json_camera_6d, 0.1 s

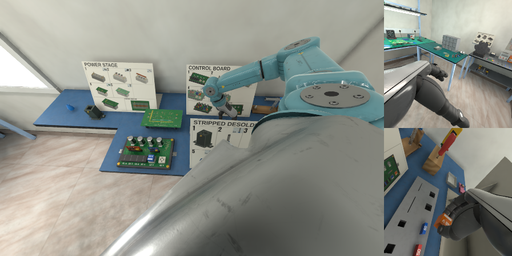R 177 -31 685, -5 60 80, 92 34 -20, 23, tips 15 28 124, 21 65 125, 4 66 125. L -478 147 219, -60 -3 80, 62 -65 44, 96, tips 15 12 123, 21 -106 124, 4 -106 125. Base. Head -44 56. Camera 1449, 0 -56 -83
{"right": {"position": [0.177, -0.031, 0.685], "rotation": [0.390, -0.724, 0.569, 0.920, 0.339, -0.198], "gripper": 0.023, "thumb": [0.015, 0.028, 0.124], "index": [0.021, 0.065, 0.125], "middle": [0.004, 0.066, 0.125]}, "left": {"position": [-0.478, 0.147, 0.219], "rotation": [-0.507, -0.755, -0.415, 0.615, -0.655, 0.439], "gripper": 0.096, "thumb": [0.015, 0.012, 0.123], "index": [0.021, -0.106, 0.124], "middle": [0.004, -0.106, 0.125]}, "base": [0.000, 0.000, 0.000], "head": [-0.762, 0.979]}

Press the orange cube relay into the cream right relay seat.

{"right": {"position": [0.123, -0.032, 0.671], "rotation": [0.552, -0.621, 0.556, 0.831, 0.466, -0.304], "gripper": 0.008, "thumb": [0.016, 0.046, 0.119], "index": [0.021, 0.054, 0.122], "middle": [0.004, 0.060, 0.123]}, "left": {"position": [-0.478, 0.147, 0.219], "rotation": [-0.507, -0.755, -0.415, 0.616, -0.655, 0.439], "gripper": 0.096, "thumb": [0.015, 0.012, 0.123], "index": [0.021, -0.106, 0.124], "middle": [0.004, -0.106, 0.125]}, "base": [0.000, 0.000, 0.000], "head": [-0.762, 0.979]}
